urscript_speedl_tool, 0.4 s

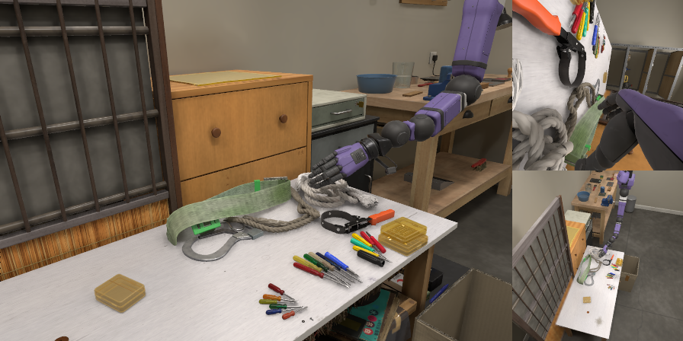R 184 383 982, -71 57 41, -53 -5 -85, 91, tips 15 -6 122, 21 100 120, 4 101 123, -13 101 119, -28 99 100. Base. Camera 473, -1 34 94, 100 3 0

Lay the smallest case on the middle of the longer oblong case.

speedl(in_tool([0.000, 0.000, 0.000, 0.00, 0.00, 0.00]), a=5)
rq_move(4)
set_thumb([0.000, 0.000, 0.000])
set_index([0.000, 0.000, 0.000])
set_middle([0.000, 0.000, 0.000])
set_ring([0.000, 0.000, 0.000])
set_little([0.000, 0.000, 0.000])
set_base([0.195, 0.000, 0.005])
